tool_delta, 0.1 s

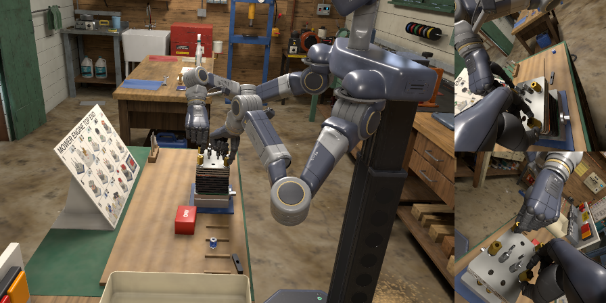R -57 525 1202, 1 100 1, 15 1 -99, 11, tips 14 28 124, 16 64 125, 7 44 68, -9 40 61, -21 40 55. L 29 525 1119, 1 100 0, 49 -1 -87, 7, tips 16 -32 123, 16 -64 125, 7 -44 67, -10 -40 59, -22 -39 54. Base. Camera 722, 2 41 91, 100 -6 0

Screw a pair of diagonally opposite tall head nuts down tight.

R499501500500499447496t501504501i499498501m500500506r500500505l500499504 L500499500501500447501t499499501i499497501m499500508r500500507l500500506 B500500500
